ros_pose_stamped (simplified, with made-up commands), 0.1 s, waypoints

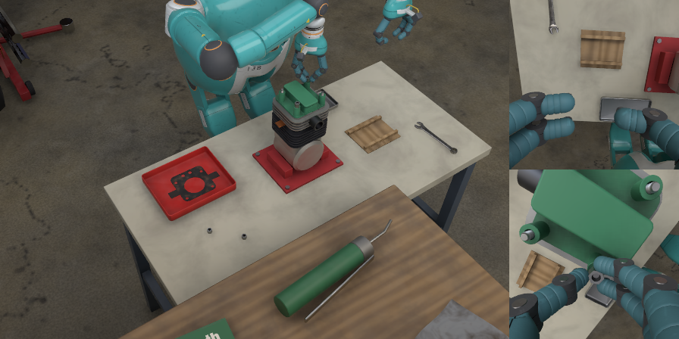R 366 -6 300, 0 0 -100, -84 -54 0, 5, tips 0 -13 146, 12 8 147, -12 10 147. L 423 248 352, 1 0 -100, -1 -100 0, 32, tips 0 25 129, 12 -24 130, -12 -24 130. Base. Camera 1367 -857 1374, -55 37 -75, 56 83 -1
right_pose: {position: {x: 0.3665, y: -0.0062, z: 0.3000}, orientation: {x: 0.878, y: -0.479, z: 0.002, w: 0.001}}
right_gripper: {position: 0.0050}
right_thumb: {thumb_x: 0.0000, thumb_y: -0.0133, thumb_z: 0.1458}
right_index: {index_x: 0.0115, index_y: 0.0079, index_z: 0.1471}
right_middle: {middle_x: -0.0115, middle_y: 0.0098, middle_z: 0.1468}
left_pose: {position: {x: 0.4227, y: 0.2480, z: 0.3515}, orientation: {x: 1.000, y: -0.005, z: 0.004, w: 0.001}}
left_gripper: {position: 0.0320}
left_thumb: {thumb_x: 0.0000, thumb_y: 0.0254, thumb_z: 0.1293}
left_index: {index_x: 0.0115, index_y: -0.0237, index_z: 0.1302}
left_middle: {middle_x: -0.0115, middle_y: -0.0238, middle_z: 0.1305}
base: {forward: 0.0000, left: 0.0000, turn_left: 0.000}

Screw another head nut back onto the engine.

right_pose: {position: {x: 0.3669, y: -0.0078, z: 0.3000}, orientation: {x: 0.668, y: -0.744, z: 0.004, w: -0.001}}
right_gripper: {position: 0.0000}
right_thumb: {thumb_x: 0.0000, thumb_y: -0.0011, thumb_z: 0.1415}
right_index: {index_x: 0.0115, index_y: 0.0020, index_z: 0.1438}
right_middle: {middle_x: -0.0115, middle_y: 0.0013, middle_z: 0.1436}
left_pose: {position: {x: 0.4222, y: 0.2490, z: 0.3514}, orientation: {x: 1.000, y: -0.006, z: 0.004, w: 0.001}}
left_gripper: {position: 0.0325}
left_thumb: {thumb_x: 0.0000, thumb_y: 0.0255, thumb_z: 0.1295}
left_index: {index_x: 0.0115, index_y: -0.0242, index_z: 0.1299}
left_middle: {middle_x: -0.0115, middle_y: -0.0239, middle_z: 0.1304}
base: {forward: 0.0001, left: -0.0001, turn_left: 0.000}
